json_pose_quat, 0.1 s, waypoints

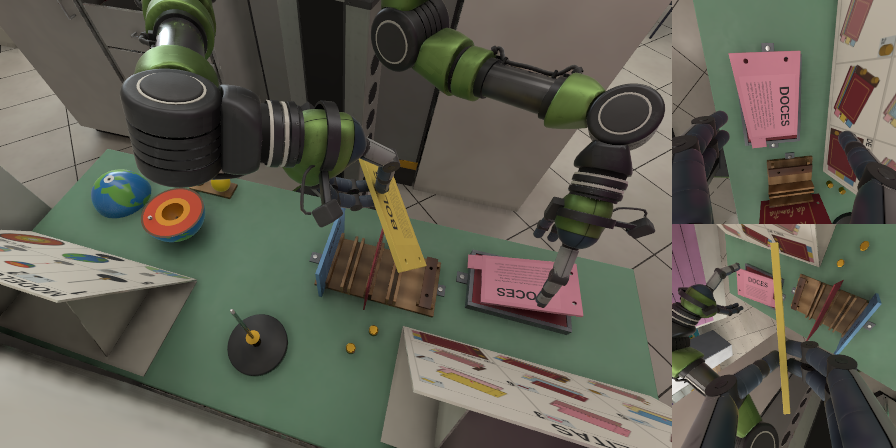R 417 332 314, -42 39 -82, 44 -70 -56, 1, tips 0 -10 145, 12 8 146, -12 8 147. L 304 605 143, 11 8 -99, 99 5 11, 121, tips 0 70 145, 12 -68 146, -12 -68 146. Base. Camera 684 419 653, -49 -26 -83, -45 89 -1
{"right": {"position": [0.417, 0.332, 0.314], "rotation": [0.260, -0.910, -0.284, 0.151], "gripper": 0.001, "thumb": [0.000, -0.010, 0.145], "index": [0.012, 0.008, 0.146], "middle": [-0.012, 0.008, 0.147]}, "left": {"position": [0.304, 0.605, 0.143], "rotation": [0.012, 0.685, 0.726, 0.064], "gripper": 0.121, "thumb": [0.000, 0.070, 0.145], "index": [0.012, -0.068, 0.146], "middle": [-0.012, -0.068, 0.146]}, "base": [0.000, 0.000, 0.000]}

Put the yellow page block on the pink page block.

{"right": {"position": [0.418, 0.332, 0.315], "rotation": [0.258, -0.910, -0.290, 0.147], "gripper": 0.000, "thumb": [0.000, 0.012, 0.133], "index": [0.012, -0.008, 0.138], "middle": [-0.012, -0.011, 0.138]}, "left": {"position": [0.290, 0.630, 0.114], "rotation": [-0.060, 0.651, 0.753, 0.069]}}
